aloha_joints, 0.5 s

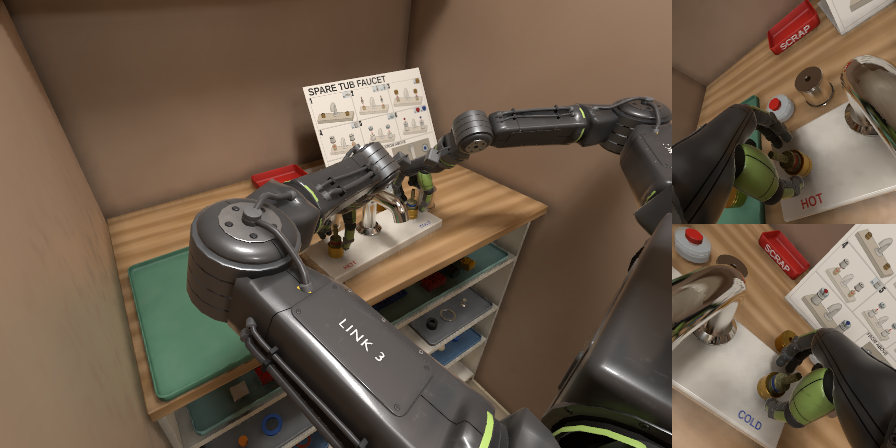R joints 111 62 -108 112 70 -64 55, 515 -270 63, 0 0 -100, 100 1 0, 41, tips 15 19 124, 24 75 125, 6 74 125, -10 40 66, -22 40 59. L joints 106 9 -102 88 69 -76 84, 539 -42 66, -1 1 -100, -100 -1 1, 43, tips 15 -17 124, 24 -75 125, 6 -75 125, -10 -40 66, -22 -39 60. Torso joints 309. Base. Camera 111 354 505, 60 -56 -57, -69 -72 -1
[1.845, 0.160, -1.772, 1.539, 1.203, -1.325, 1.470, 0.45, 0.015, -0.017, 0.124, 0.024, -0.075, 0.125, 0.006, -0.075, 0.125, -0.010, -0.040, 0.066, -0.022, -0.039, 0.060, 1.934, 1.075, -1.876, 1.948, 1.214, -1.117, 0.966, 0.43, 0.015, 0.019, 0.124, 0.024, 0.075, 0.125, 0.006, 0.074, 0.125, -0.010, 0.040, 0.066, -0.022, 0.040, 0.059, 0.309, 0.000, 0.000, 0.000]

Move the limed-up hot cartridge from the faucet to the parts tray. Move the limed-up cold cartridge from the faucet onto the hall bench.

[1.842, 0.160, -1.774, 1.542, 1.198, -1.323, 1.476, 0.29, 0.015, -0.028, 0.124, 0.023, -0.066, 0.125, 0.006, -0.065, 0.125, -0.010, -0.040, 0.067, -0.021, -0.040, 0.059, 1.930, 1.078, -1.877, 1.950, 1.208, -1.113, 0.969, 0.28, 0.015, 0.029, 0.125, 0.024, 0.066, 0.126, 0.007, 0.065, 0.125, -0.010, 0.040, 0.067, -0.022, 0.040, 0.059, 0.309, 0.000, 0.000, 0.000]
